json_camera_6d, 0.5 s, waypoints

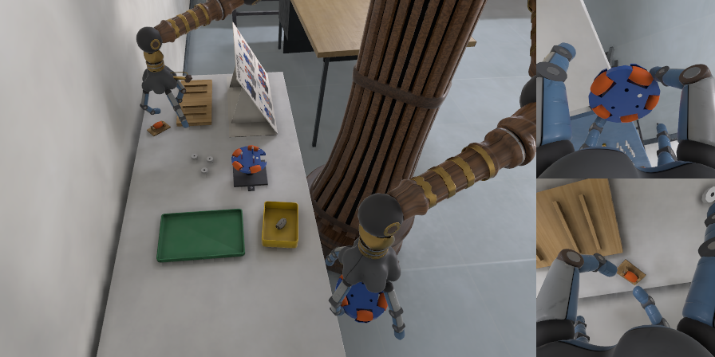R -391 -267 1430, -1 67 75, -77 47 -43, 46, tips 0 -33 163, 146 0 157, 0 33 163, -146 0 157. L 224 276 889, 5 74 68, 83 -40 38, 115, tips 0 68 179, 115 0 177, 0 -67 178, -116 0 177. Base. Camera 991, 2 -66 -75
{"right": {"position": [-0.391, -0.267, 1.430], "rotation": [0.637, 0.578, -0.509, -0.771, 0.472, -0.428], "gripper": 0.046, "thumb": [0.000, -0.033, 0.163], "index": [0.146, 0.000, 0.157], "middle": [0.000, 0.033, 0.163], "ring": [-0.146, 0.000, 0.157]}, "left": {"position": [0.224, 0.276, 0.889], "rotation": [-0.555, -0.543, 0.630, 0.830, -0.404, 0.384], "gripper": 0.115, "thumb": [0.000, 0.068, 0.179], "index": [0.115, 0.000, 0.177], "middle": [0.000, -0.067, 0.178], "ring": [-0.116, 0.000, 0.177]}, "base": [0.000, 0.000, 0.000]}

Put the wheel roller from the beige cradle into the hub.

{"right": {"position": [-0.434, -0.222, 1.470], "rotation": [0.637, 0.584, -0.503, -0.770, 0.467, -0.434], "gripper": 0.046, "thumb": [0.000, -0.033, 0.163], "index": [0.146, 0.000, 0.158], "middle": [0.000, 0.033, 0.163], "ring": [-0.146, 0.000, 0.158]}, "left": {"position": [0.224, 0.276, 0.888], "rotation": [-0.555, -0.544, 0.629, 0.830, -0.404, 0.383], "gripper": 0.100, "thumb": [0.000, 0.029, 0.168], "index": [0.115, 0.000, 0.177], "middle": [0.000, -0.013, 0.158], "ring": [-0.116, 0.000, 0.177]}, "base": [0.000, 0.000, 0.000]}
